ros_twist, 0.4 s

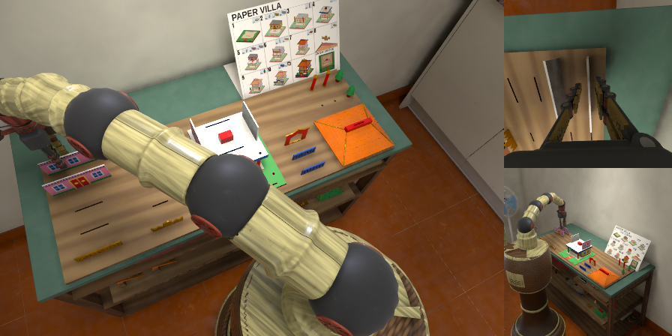R 836 132 84, -1 0 -100, 91 -42 -1, 28. Base. Camera 121 173 984, 27 -39 -88, -76 -65 6

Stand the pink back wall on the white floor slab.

twist: {linear: {x: 0.002, y: -0.001, z: -0.014}, angular: {x: 0.00, y: 0.00, z: 0.00}}
gripper: {position: 0.028}
cmd_vel: {linear: {x: 0.000, y: 0.000}, angular: {z: 0.000}}
